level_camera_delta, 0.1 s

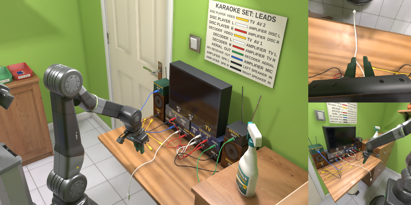R -73 919 1154, 14 97 18, -77 0 64, 18. Base. Camera 1822, 0 49 87, 100 1 0

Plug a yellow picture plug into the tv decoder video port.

R478515470496496503500
